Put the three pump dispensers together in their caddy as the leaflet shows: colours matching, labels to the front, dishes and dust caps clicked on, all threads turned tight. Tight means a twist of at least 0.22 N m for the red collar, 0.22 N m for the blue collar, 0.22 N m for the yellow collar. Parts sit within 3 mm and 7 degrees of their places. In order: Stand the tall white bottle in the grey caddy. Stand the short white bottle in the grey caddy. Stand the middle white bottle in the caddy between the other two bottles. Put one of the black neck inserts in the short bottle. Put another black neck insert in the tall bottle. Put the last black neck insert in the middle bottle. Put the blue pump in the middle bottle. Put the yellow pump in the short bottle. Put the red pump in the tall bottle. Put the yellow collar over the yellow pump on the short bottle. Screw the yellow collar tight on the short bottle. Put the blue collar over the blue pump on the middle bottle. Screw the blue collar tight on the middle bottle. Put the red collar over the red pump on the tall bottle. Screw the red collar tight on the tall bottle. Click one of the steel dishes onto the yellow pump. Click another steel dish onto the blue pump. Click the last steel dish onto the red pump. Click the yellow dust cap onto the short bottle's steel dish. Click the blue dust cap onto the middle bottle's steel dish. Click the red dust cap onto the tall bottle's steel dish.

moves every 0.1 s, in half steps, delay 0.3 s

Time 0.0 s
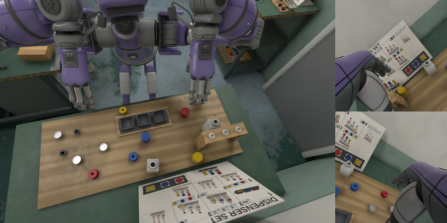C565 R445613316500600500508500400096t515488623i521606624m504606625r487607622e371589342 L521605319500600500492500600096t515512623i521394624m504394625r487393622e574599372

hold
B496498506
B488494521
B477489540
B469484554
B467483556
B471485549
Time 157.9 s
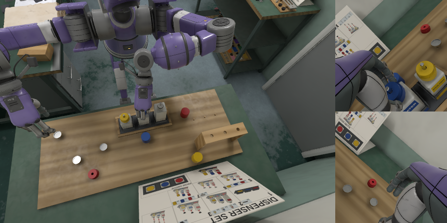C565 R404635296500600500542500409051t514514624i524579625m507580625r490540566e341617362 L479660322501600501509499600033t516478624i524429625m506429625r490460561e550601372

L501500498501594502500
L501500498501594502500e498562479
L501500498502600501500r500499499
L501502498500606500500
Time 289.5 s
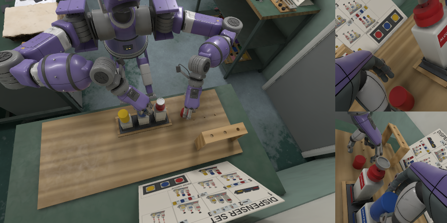C565 R479653321501600500591499458034t515521624i524570625m506569625r489544555e381611330 L530675333500600500509500600067t515494624i523413625m506413625r490460566e578630417

R498500499
R500500500
hold
hold
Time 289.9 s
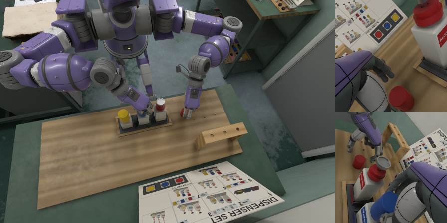C565 R479654321501600500591499458034t515521624i524570625m506569625r489544555e381611330 L530675333500600500509500600067t515494624i523413625m506413625r490460566e578630417

R500500500500498500500t502526493i498487497m500488496 L502512501t500497500i500503500m500503500
R500500500500496500500t501509499i499495499m500496499 L502526501t500495500i500505500m500505500
Rt500499500i500501500m500501500 L502534501i500505500m500505500
Rt500499500i500501500m500501500 L500532500t500495500i500505500m500505500
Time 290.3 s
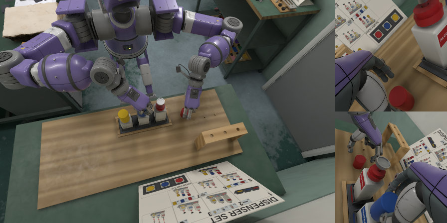C565 R479654321501600500591499458034t515521624i524570625m506569625r489544555e381611330 L530675333500600500509500600066t515494624i523413625m506413625r490460566e578630417

Rt500499500i500502500m500502500 L500524500t500496500i500505500m500505500
Rt500498500i500502500m500502500 L500514500t500496500i500505500m500505500
Rt500496500i500505500m500506500r500499502 Lt500496500i500505500m500505500
R498496499t500495500i500507500m500508500r501498505 L500502500t500496500i500505500m500506500
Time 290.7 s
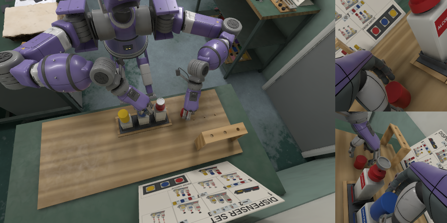C565 R479653321501600500591499460038t516518624i525572626m506571625r489544555e381611330 L531681333500600500509500600054t515488624i523419625m506419626r490460566e578632418

R498474499t500497500i499505500m500506500r501497506 Lt500496500i500505500m500505500
R491452495r500498507 Lt500496500i500505500m500506500
R464442487500508500500r500499505 Lt500496500i500505500m500506500
R434444477500516500500 Lt500501500i500505500m500501500
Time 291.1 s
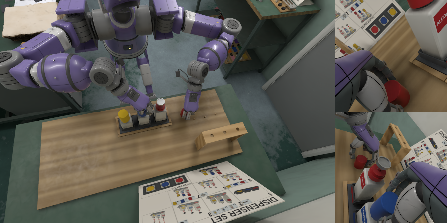C565 R479653321501600500592499460049t515514625i525578626m506578626r490542559e381611330 L531683333500600500509500600043t515484624i523426625m506426626r490460566e578633418

R413452470500520500500t500501500r500500502e433486537 Lt501493499i500503499m500503498
R407460469500520500500 L498496499t502479496i499508498m500509497r500499498
R401470467502520501500 L494474500t503466490i499513496m499514494r500500497
R400478465502522501500 L488446499t503465489i498515496m499516494r500500497
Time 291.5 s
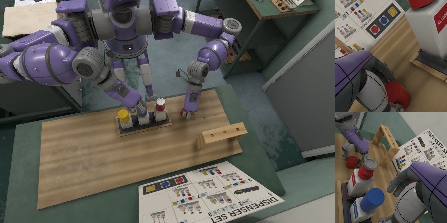C565 R470642318501600500588499453051t515513624i524579626m506580626r490540565e376608333 L531683333500600500509500600039t515483625i524430626m506429626r490460566e578633418

R398486464499524502500 L478420496t503466489i498517495m499518494r500500497
R398490464499528502500e440512547 L471402494r500500497e495466465
R398494464499532502500e449512546 L465392492r500500497
R400496465499532502500e454514545 L465392492m500517493r500499497
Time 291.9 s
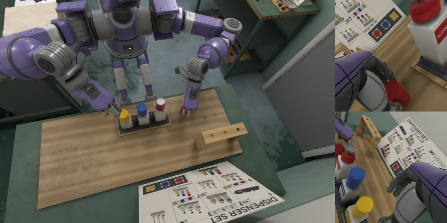C565 R452636312502600501582499442050t515514625i524579626m506580626r490540566e361609342 L530677333500600500508500600034t515479624i524430625m506430625r490460563e578632417

R398498464499532502500e456518545 L462392493
R397498466501532502500 L460394493r500499498
R401500467501532502500 L451398490
R411500468500530500500 L441410487i497517495r500499498
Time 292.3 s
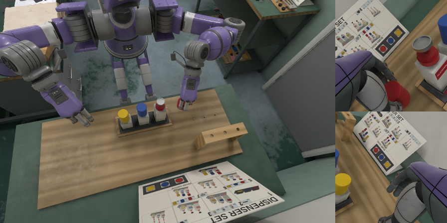C565 R429635304501600500565499424050t515514625i524579626m506580626r490540566e350612351 L522654331500600500508500600034t515480624i524430625m506431625r490459559e577624409

R428502475500524500500 L425440485
R449502483499516502500 L415476484e456462431
R474502490499508502500 L427508485
R491500495 L455524491
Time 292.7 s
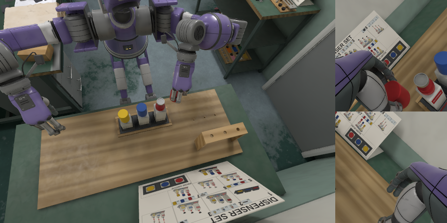C565 R409635297501600500547500412050t515514625i524579626m506580626r490540566e343616359 L511634329500600500508500600034t515480624i524430625m506431625r490458556e572615396

L478522496
hold
hold
hold
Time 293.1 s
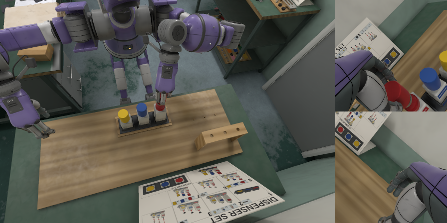C565 R404635295501600500543500410050t515514625i524579626m506580626r490540566e342617362 L499635327501600500508500600034t515480624i523430625m506431625r490458556e565611385

L501504498
L504510495
L503518497
L501522498
L500530500
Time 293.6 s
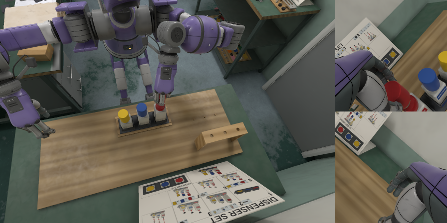C565 R404635295500600500543500410050t515514625i524579626m506580626r490540566e342617361 L498636326500600500508500600034t515480624i523430625m506431625r490458556e564611384

L500534500
L500536500
L500530500
L500526500
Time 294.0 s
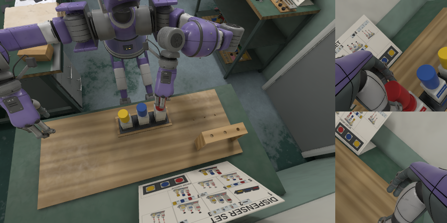C565 R404635295500600500543500410050t515514625i524579626m506580626r490540566e342617361 L498641326500600500509500600034t515480624i523430625m506431625r490458556e565613385

L500522500
L500520500
L500522500
hold
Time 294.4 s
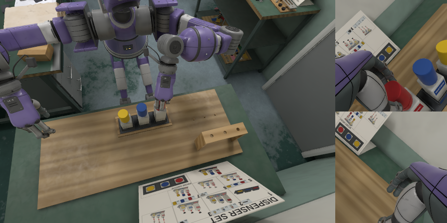C565 R404635295500600500543500410050t515514625i524579626m506580626r490540566e342617361 L498647326500600500508500600034t515480624i523430625m506431625r490458556e566617385

hold
L500508500
L499502502
L500500500
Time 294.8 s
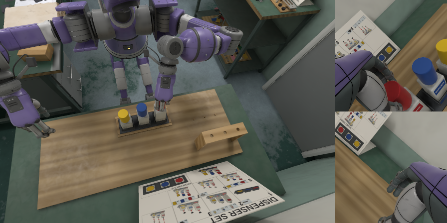C565 R404635296500600500543500410050t515514625i524579626m506580626r490540566e342617361 L498648326500600499508501600034t515480624i523431625m506431625r490458556e566618385

hold
hold
L500500500500498500500t502473493i499512497m500513496
L500500500500496500500t501491499i500504499m500504499
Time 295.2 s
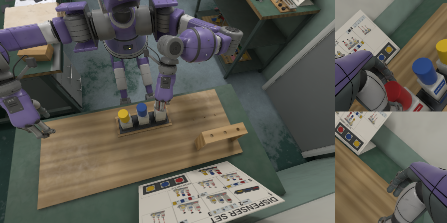C565 R404635295500600500543500410050t515514625i524579626m506580626r490540566e342617361 L499648326500600500508500600034t515480624i523431625m506431625r490458556e566618385

Lt500501500i500499500m500499500
Lt500501500
Lt500501500i499498500m500499500
Lt500502500i499498500m500498500
Lt501504500i500494500m500494500r500501502
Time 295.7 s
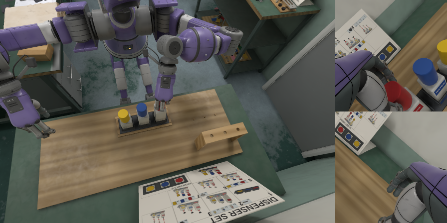C565 R404635295500600500543500410050t515514625i524579626m506580626r490540566e342617361 L499648326500600500507500600038t514482625i524430625m506430625r490458556e566618385

L500496500t501508499i500489500m500488499r500501505e499492502
L500478500t500507500i501490500m500489500r500502506e498482501
L506460502t500504500r500501506
L531450509500498500500i500497500r500501505
L558450515500496500500
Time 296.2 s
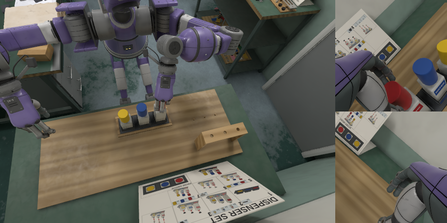C565 R404635295500600500543500410050t515514625i524579626m506580626r490540566e342617361 L498648326500600500507500600050t515487624i523423625m506423625r490458558e566617385

L579456521500494500500
L587462523500494500500r500500501
L585470525500494500500
L579476523500494500500
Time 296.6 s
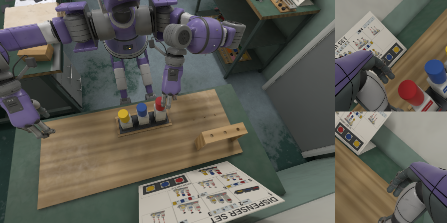C565 R404635295500600500543500410050t515514625i524579626m506580626r490540566e342617361 L506637328500600500505500600060t515491624i523416625m506416625r490460565e568614389

L564484517e517500551
L545490511
L523494507502498501500
hold
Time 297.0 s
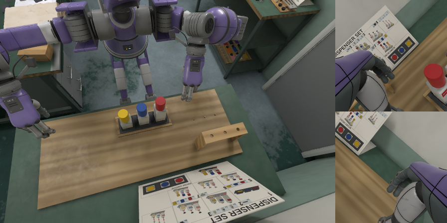C565 R404635295500600500543500410050t515514625i524579626m506580626r490540566e342617361 L523631333500600499501501600060t515491624i523416625m506416625r490460566e574615402

hold
hold
hold
hold
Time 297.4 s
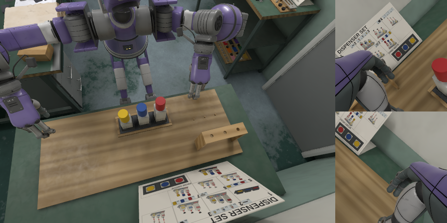C565 R404635295500600500543500410050t515514625i524579626m506580626r490540566e342617361 L528630334499600500500500600060t515491624i523416625m506416625r490460566e575615407

hold
hold
hold
hold
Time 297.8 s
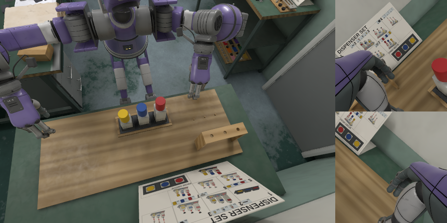C565 R404635295500600500543500410050t515514625i524579626m506580626r490540566e342617361 L527630334500600500500500600060t515491624i523416625m506416625r490460566e575615407

hold
hold
hold
hold
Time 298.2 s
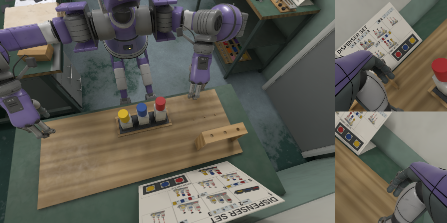C565 R404635295500600500543500410050t515514625i524579626m506580626r490540566e342617361 L527630334500600500500500600060t515491624i523416625m506416625r490460566e575615407

done
